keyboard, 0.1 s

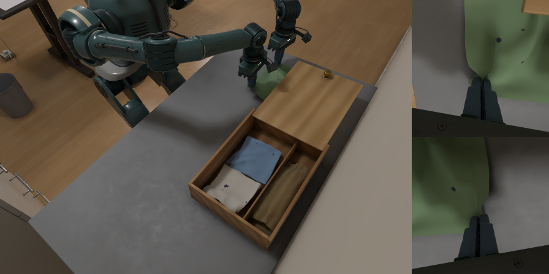R 128 706 758, 5 100 6, -62 7 -78, 3. L 241 711 881, -4 100 -4, -72 -6 -69, 3. Base. Camera 739, -5 80 59, 100 6 0

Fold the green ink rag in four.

R> a9 r3 w3 z2 L> a9 r3 w4 z2
